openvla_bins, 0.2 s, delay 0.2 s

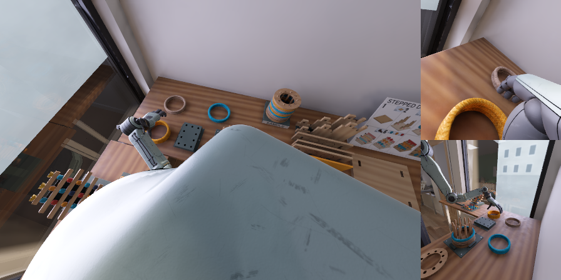R -338 -74 913, 0 42 91, 21 -89 41, 115, tips 20 -36 134, 28 147 134, 5 148 135, -16 148 130. Base. Head -57 64. Camera 1672, 0 -44 -90

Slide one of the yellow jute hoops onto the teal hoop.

128 132 137 128 128 128 255 128 128 128 128 128 128 128 128 128 128 128 128 128 128 128 128 128
